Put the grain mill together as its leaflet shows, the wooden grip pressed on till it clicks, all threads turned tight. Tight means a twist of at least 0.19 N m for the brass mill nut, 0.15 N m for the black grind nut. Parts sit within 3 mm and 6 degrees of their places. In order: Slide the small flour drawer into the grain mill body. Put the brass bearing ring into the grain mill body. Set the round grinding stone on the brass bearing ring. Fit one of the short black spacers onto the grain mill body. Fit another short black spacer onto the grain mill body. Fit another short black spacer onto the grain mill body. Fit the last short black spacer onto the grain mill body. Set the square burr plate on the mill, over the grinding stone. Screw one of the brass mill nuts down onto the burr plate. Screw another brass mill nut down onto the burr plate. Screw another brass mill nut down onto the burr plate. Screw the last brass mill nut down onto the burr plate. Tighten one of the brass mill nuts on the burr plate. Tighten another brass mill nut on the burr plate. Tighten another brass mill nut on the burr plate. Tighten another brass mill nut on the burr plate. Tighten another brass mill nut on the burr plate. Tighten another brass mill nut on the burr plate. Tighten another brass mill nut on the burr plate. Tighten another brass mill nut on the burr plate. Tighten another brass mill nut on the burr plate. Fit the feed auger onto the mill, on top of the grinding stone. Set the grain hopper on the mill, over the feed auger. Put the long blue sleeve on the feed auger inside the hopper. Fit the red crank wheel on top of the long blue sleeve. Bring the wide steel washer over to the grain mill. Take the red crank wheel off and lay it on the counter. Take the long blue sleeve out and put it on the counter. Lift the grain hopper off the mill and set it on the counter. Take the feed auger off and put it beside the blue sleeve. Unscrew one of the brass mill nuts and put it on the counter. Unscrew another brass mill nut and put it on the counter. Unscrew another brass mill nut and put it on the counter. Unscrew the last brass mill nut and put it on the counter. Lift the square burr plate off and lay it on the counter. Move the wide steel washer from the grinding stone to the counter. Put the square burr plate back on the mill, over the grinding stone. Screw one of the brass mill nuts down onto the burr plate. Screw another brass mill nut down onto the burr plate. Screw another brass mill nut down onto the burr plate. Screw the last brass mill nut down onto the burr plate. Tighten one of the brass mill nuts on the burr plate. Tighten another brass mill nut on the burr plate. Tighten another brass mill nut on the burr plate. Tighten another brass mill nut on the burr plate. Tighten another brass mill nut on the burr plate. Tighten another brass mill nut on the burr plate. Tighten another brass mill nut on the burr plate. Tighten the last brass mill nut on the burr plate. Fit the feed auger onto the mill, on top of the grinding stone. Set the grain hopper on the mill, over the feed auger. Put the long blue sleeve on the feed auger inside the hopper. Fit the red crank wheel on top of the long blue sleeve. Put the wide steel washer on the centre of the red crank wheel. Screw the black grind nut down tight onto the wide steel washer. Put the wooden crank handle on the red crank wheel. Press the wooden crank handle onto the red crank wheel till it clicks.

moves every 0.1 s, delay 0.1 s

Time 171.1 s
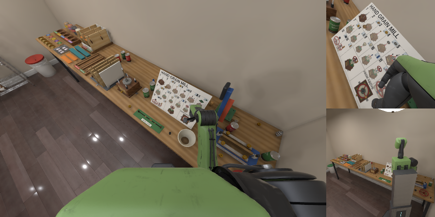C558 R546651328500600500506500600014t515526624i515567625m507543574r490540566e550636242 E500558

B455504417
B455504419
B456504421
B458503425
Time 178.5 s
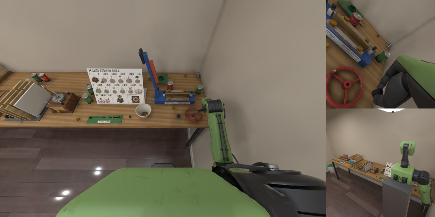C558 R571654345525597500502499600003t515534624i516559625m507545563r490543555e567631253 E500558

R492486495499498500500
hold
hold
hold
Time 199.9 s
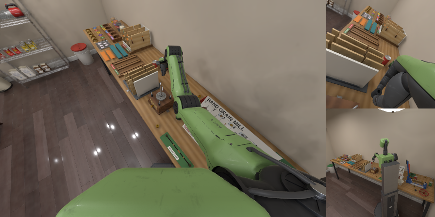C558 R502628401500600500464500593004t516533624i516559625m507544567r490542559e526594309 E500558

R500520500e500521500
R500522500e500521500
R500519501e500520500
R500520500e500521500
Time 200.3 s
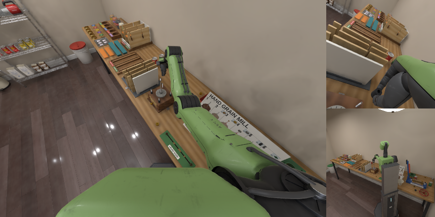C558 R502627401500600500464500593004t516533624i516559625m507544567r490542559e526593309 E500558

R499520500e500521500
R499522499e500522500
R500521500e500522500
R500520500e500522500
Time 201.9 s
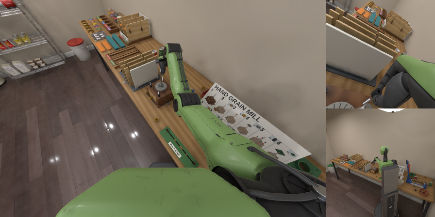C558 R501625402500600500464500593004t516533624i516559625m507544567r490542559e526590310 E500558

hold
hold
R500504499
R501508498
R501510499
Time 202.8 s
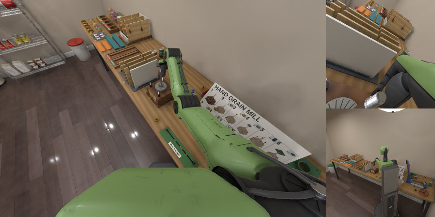C558 R501630402500600500464500593004t516533624i516559625m507544567r490542559e526592309 E500558

R500502500
hold
hold
R500510499
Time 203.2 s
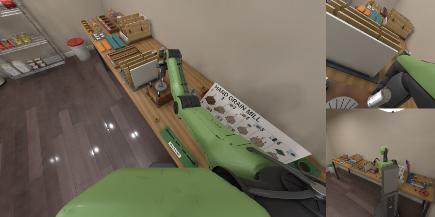C558 R501631402500600500464500593004t516533624i516559625m507544567r490542559e526593309 E500558

R500519499
R500523499
R499519499t501505499i501493498
R499512499t501506499i501492498m500500499r500500499
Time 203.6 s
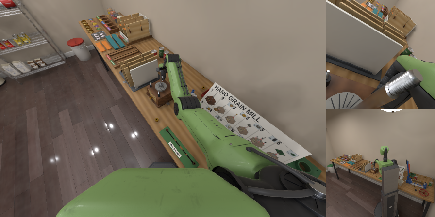C558 R501639401500600500464500593004t515533624i516559625m507544567r490542559e527594308 E500558

Rt501507498i501491497m500500498r500500498
Rt502509498i502490497m500500497r500501497
Ri502489496
Rt501507498i501491497
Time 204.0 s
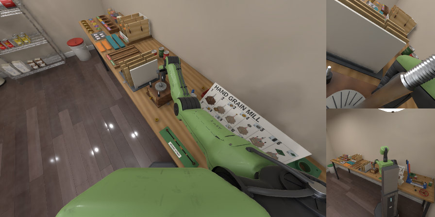C558 R501640401500600500464500593003t515534624i516559626m507544564r490543557e527594308 E500558

Rt500502499i500497499m500500501r500499501
R499499499500500500500t500499500i500501500
R500497499t500498500i500502500
R500494500t501496500i500503500
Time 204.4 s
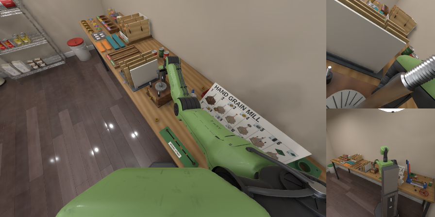C558 R501640401500600500464500593005t515533624i515561626m507544565r490542557e527594308 E500558

R500485500t500495500i499504500
R500475500t500495500i499506500m500499503r500499504
R500467500500499500500m500498504r500499505
R500467500m500498505r500499506
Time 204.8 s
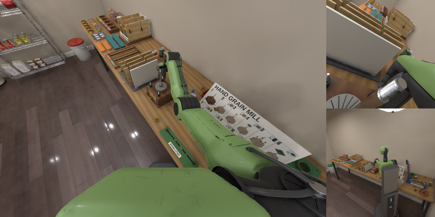C558 R502631401500600500464500593013t515527624i515567626m507543568r490541561e526593309 E500558

R500478500m500499504r500499505
R500492500
Rm499500502
Rm499500502
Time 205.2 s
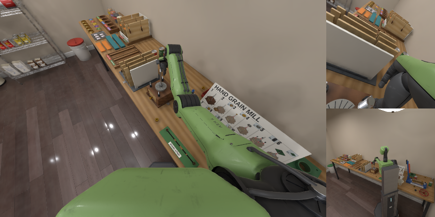C558 R502625401500600500464500593013t515526624i515568626m506542572r490540566e526591309 E500558

R500497500t500495501i500504500
R500483500t500487501i500512500m500501501
R500467500t500480501i500520500m500501501
R503454502500501500500t500481500i500519500m500501501
R507450503500502500500m500501501
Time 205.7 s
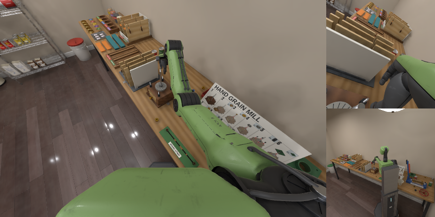C558 R502619401500600500464500593031t515515625i515580626m506543573r490540566e526589311 E500558

R511448505500503499500
R513448505499504499500
R514448504499505499500
R515448502500505499500
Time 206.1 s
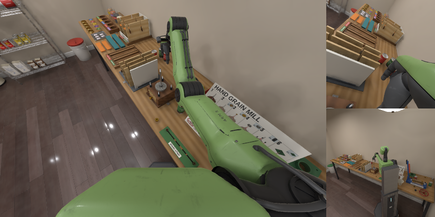C558 R506597403501600500468500595050t515503625i515591626m506544574r490540566e527578316 E500558

R515449500500505499500
R515448498500505500500
R514448496500505500500
R515449494500505500500
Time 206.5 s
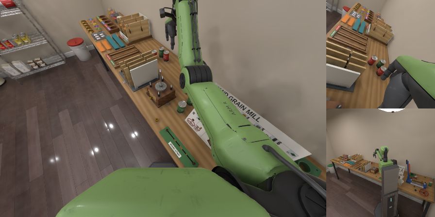C558 R512575403501600500474501597050t515502625i515591626m506544574r490540566e530565320 E500558

R515449492500505500500
R514449490500505501500
R514449488500506501500
R514451486500506501500
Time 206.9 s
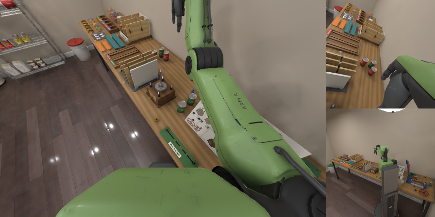C558 R519551400501600500483500599050t515502625i515591626m506544574r490540566e534548322 E500558

R513455486500505501500
R510463487500504501500
R506478492
hold
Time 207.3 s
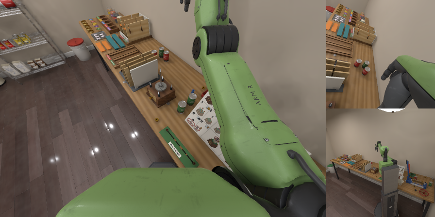C558 R523535395499600500489500599050t515502625i515591626m506544574r490540566e536539321 E500558

hold
R500501501
R500500500500500500500
hold
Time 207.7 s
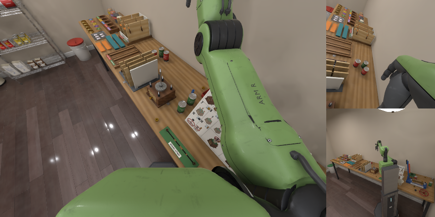C558 R524533394500600500490500599050t515502625i515591626m506544574r490540566e536537321 E500558

hold
hold
R500500500
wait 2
B497500503
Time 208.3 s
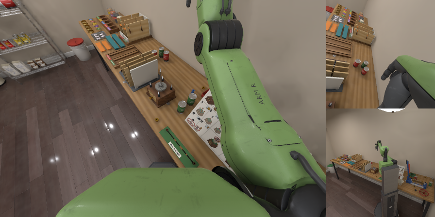C558 R524533394500600500490500600050t515502625i515591626m506544574r490540566e536537321 E500558

B490500511
B478500524
R498498497 B466499537
B456498548
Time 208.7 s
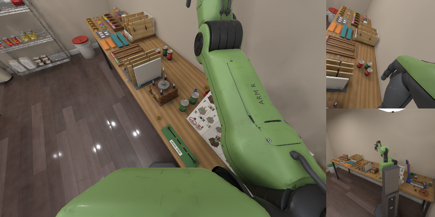C558 R524534394499600499490501600050t515502625i515591626m506544574r490540566e537537321 E500558

R497496495 B447497557
B440497563
B435496568
B433496572
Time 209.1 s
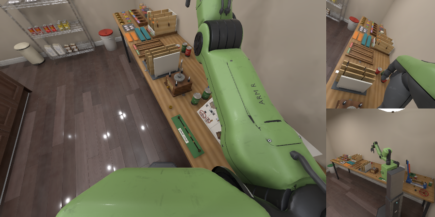C558 R523533394500600500490500599050t515502625i515591626m506544574r490540566e539537323 E500558

R500499498 B432495573
B434496571
B437496567
R502501501 B443497560
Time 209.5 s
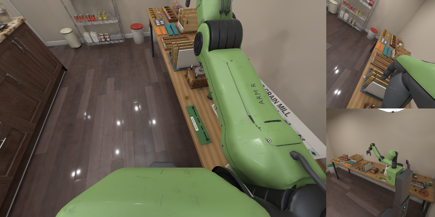C558 R523533394500600500490500599050t515502625i515591626m506544574r490540566e539537324 E500558

B451497553
B461498542
R501502503 B471498530
R502502503 B483499517
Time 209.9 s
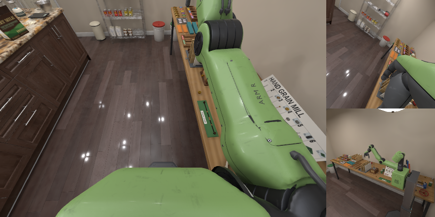C558 R523532394500600500490500599050t515502625i515591626m506544574r490540566e537537323 E500558

R503502502 B494499505
B500499495
B501499487
B500499479
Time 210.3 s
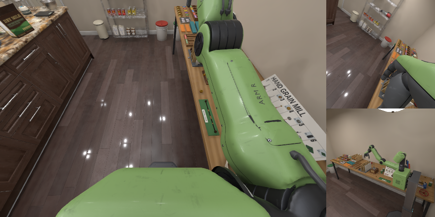C558 R524533394500600500490500600050t515502625i515591626m506544574r490540566e536538321 E500558

B500499470
R501498497 B500499461
B500499453
B499499446
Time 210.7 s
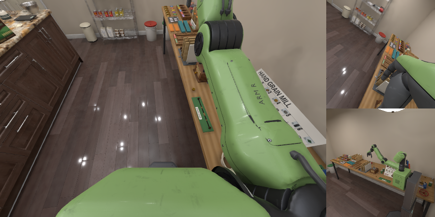C558 R524533394500600500490500600050t515502625i515591626m506544574r490540566e536538321 E500558

B500499439
R500499499 B500499433
R501499499 B500499428
B499499424
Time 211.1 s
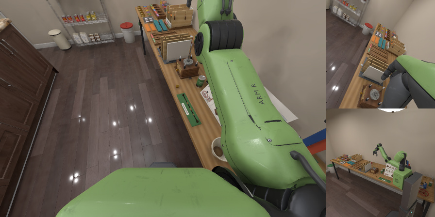C558 R524533394500600500490500600050t515502625i515591626m506544574r490540566e536537321 E500558

B499499420
B500499418
B500499416
B499499415
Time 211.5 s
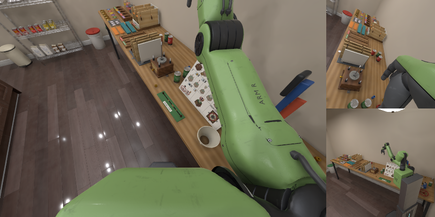C558 R524533394500600500490500600050t515502625i515591626m506544574r490540566e536538321 E500558

R500500500 B499499415
B499499415
R501499499 B499499418
B499499420
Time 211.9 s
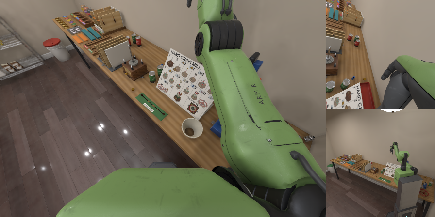C558 R525533394500600500490500600050t515502625i515591626m506544574r490540566e536538321 E500558

B499499424
B499499429
B499499434
R499500500 B499499440
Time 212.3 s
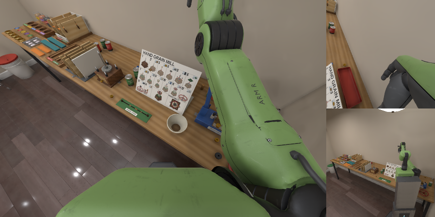C558 R525533394500600500490500600050t515502625i515591626m506544574r490540566e534538322 E500558

R499500500 B499499447
B499499454
B500499462
R499500500 B500499470
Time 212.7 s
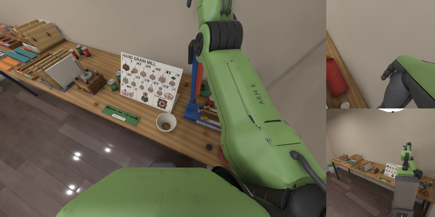C558 R524533394500600500490500600050t515502625i515591626m506544574r490540566e535538322 E500558

B499499479
R498500501 B499499488
hold
hold
